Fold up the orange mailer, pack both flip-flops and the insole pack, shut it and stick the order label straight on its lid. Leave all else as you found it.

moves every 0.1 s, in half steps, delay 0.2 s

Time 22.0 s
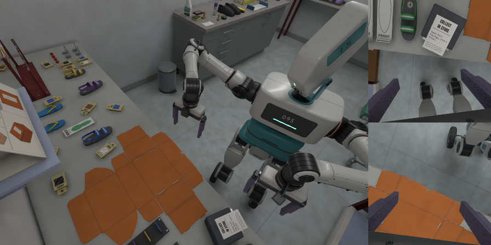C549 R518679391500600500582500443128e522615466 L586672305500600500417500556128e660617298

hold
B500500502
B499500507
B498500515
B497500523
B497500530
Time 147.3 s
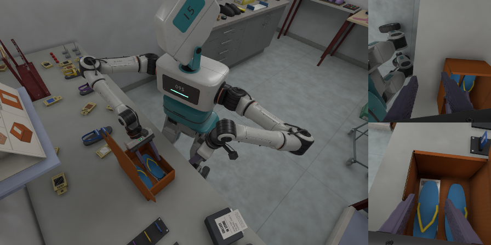C549 R477707359538586465427505432062e404626434 L526681354473595517446500416050e617636347

R444438566499498506500
R442444571505500508500
R438450573509500509492
R433452575509500511488
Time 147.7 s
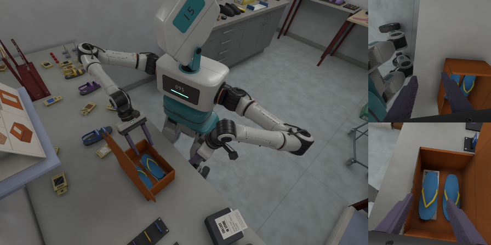C549 R466692372535586464427502432069e398620452 L526681354473595517446500416050e617636347

R433452575509500511500e493494584
R434452573509498511496e499494578
R429452562509498511500
R426452550509500511500
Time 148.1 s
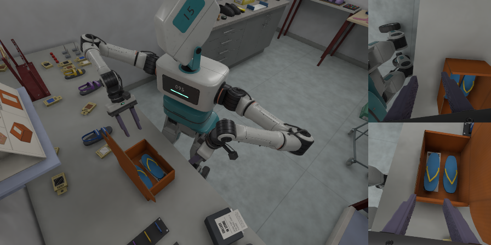C549 R452681388529591469427500432052e395619471 L526681354473595517446500416050e617636347

R419450531509500511500
R414448515507500511500
R408448496505502512500
R405448484505502512497
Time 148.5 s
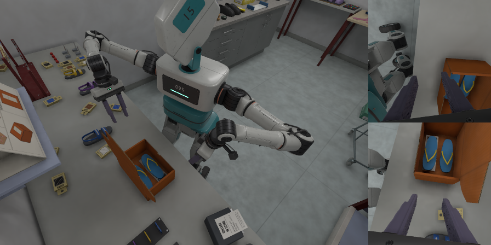C549 R435669398522594474427498431052e395620484 L526681354473595517446500416050e617636347

R404448478505500512500e506472474
R410452476503500512497e508470473
R443470485
hold
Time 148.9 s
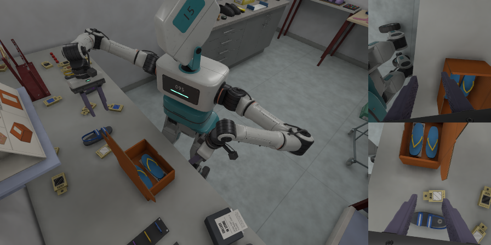C549 R415658395514596477427495432052e396617482 L526681354473595517446500416050e617636347

hold
hold
hold
hold
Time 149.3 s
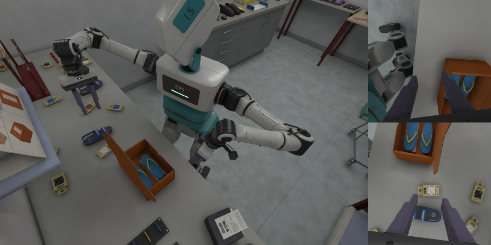C549 R410655394512597477427493432049e397615480 L526681354473595517446500416050e617636347

B499500498
B498500492
B497500483
B495500473
R498500502 B493500465
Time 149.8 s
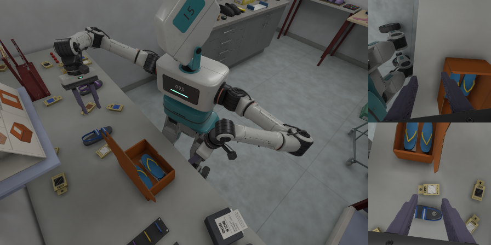C549 R409655396512597477426493433049e397615481 L525681354473595517445500417050e616636347

B491500457
L498500502 B489501449
B488501442
B487501437
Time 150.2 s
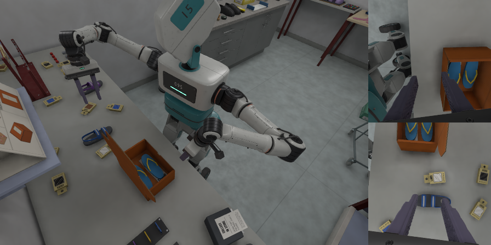C549 R405655413509597476419493442049e403615497 L515681358476595521436500424050e606636340

R500500502 B487501432
B486501428
B485501424
B484501422
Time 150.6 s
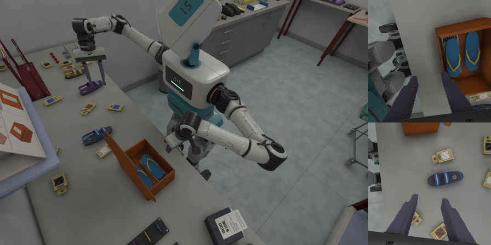C549 R404655443504597475409493460049e417615525 L499681367480595525421500438050e586636332

B484501421
B484501421
B484501422
B484501424
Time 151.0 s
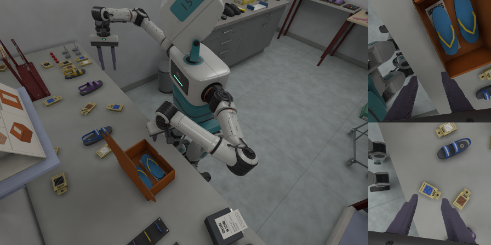C549 R409655479498597474402493483049e442615555 L484681381487595529409500459050e560636326

B485501426
B486501430
B487501436
B488501442
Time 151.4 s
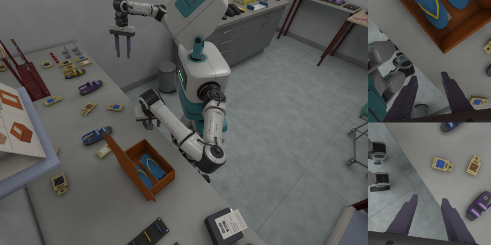C549 R423655511492597476400493506049e473615577 L473681399494595531402500481050e533636327

B490501448
B491500455
B493500463
B494500472
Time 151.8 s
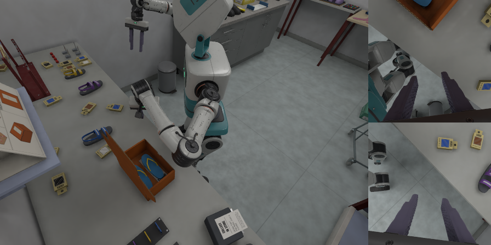C549 R438655532488597477403493524049e500615589 L468681413500595532400500499050e513636333

R498500498 L500500498 B496500480
B498500489
R498500498 L500500498 B497500499
B489500511
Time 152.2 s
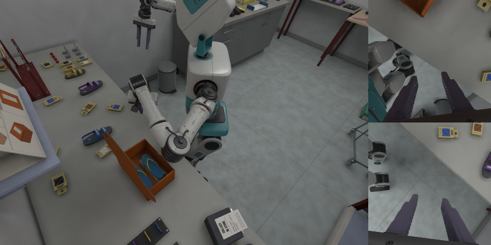C549 R446655541486597479405493531049e515615593 L466681420502595532400500507050e504636337

B476500522
L504498498 B463499532
R504496498 B453498541
B445497549
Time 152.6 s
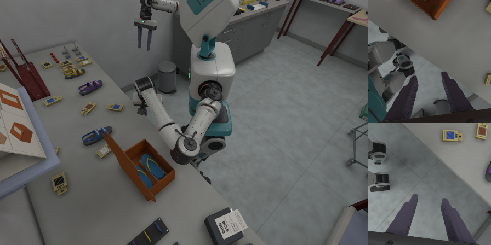C549 R449656535487597478404494527049e516615591 L475681415501595532400500502050e513636335

R500500498 B440497553
L502500498 B439497555
B440497554
B444497550
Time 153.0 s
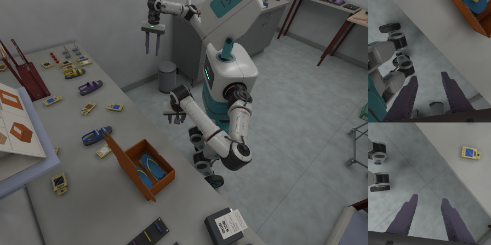C549 R465655518491597476401493512049e522614585 L509681404496595532401500487050e556636331

B452498543
L498500502 B462499535
R496502502 B473499524
B486500513
